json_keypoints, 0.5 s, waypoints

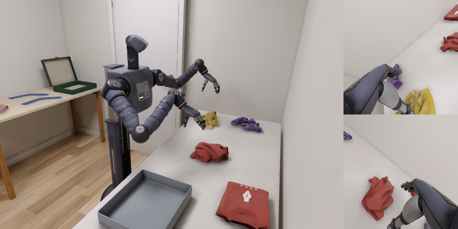R 501 -28 208, 12 3 -99, 99 11 12, 96, tips 15 -12 123, 21 106 124, 4 106 125, -13 107 122, -28 104 102. L 428 437 302, 0 0 -100, -100 0 0, 96, tips 15 12 123, 21 -106 124, 4 -106 125, -13 -107 122, -28 -104 102. Base. Camera 939 -1148 742, -43 82 -36, 88 47 2
{"right": {"points": [487.1, -32.5, 327.1, 443.9, -34.9, 201.1, 558.4, -21.9, 215.0], "thumb": [15.0, -12.1, 123.1], "index": [21.1, 105.7, 124.2], "middle": [4.0, 106.4, 125.3], "ring": [-12.5, 106.7, 121.6], "little": [-28.2, 104.4, 102.2]}, "left": {"points": [427.8, 436.7, 421.8, 369.8, 436.6, 301.8, 485.8, 436.6, 301.8], "thumb": [15.0, 12.0, 123.1], "index": [21.1, -105.6, 124.2], "middle": [4.0, -106.2, 125.3], "ring": [-12.6, -106.9, 121.5], "little": [-28.1, -104.4, 102.2]}, "base": [0.0, 0.0, 0.000]}

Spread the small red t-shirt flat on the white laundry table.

{"right": {"points": [474.0, -45.5, 312.7, 416.7, -46.7, 192.4, 532.7, -44.6, 193.1], "thumb": [14.9, -12.0, 123.1], "index": [21.1, 105.6, 124.3], "ring": [-12.6, 106.7, 121.6]}, "left": {"points": [427.7, 436.6, 421.8, 369.7, 436.6, 301.8, 485.7, 436.6, 301.8]}}
